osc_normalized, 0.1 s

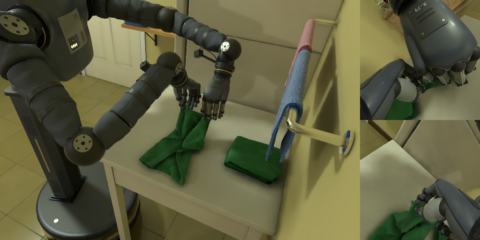R 501 -38 918, 9 -5 -99, 35 94 -2, 0, tips 15 42 122, 21 56 125, 4 54 125, -12 50 122, -27 52 109. L 589 -69 916, 0 2 -100, 29 96 2, 0, tips 16 -43 122, 21 -58 125, 4 -57 124, -12 -54 122, -27 -56 110. Base. Camera 570 -769 1422, -9 79 -61, 99 14 4

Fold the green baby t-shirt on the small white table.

[0.015, 0.038, -0.031, 0.000, 0.000, 0.000, 1.00, 0.000, 0.000, 0.000, 0.000, 0.000, 0.000, 0.000, 0.000, 0.000, 0.000, 0.000, 0.000, 0.000, 0.000, 0.000, 0.014, 0.039, -0.033, 0.007, 0.003, 0.000, 1.00, 0.000, 0.000, 0.000, 0.000, 0.000, 0.000, 0.000, 0.000, 0.000, 0.000, 0.000, 0.000, 0.000, 0.000, 0.000, 0.000, 0.000, 0.000]
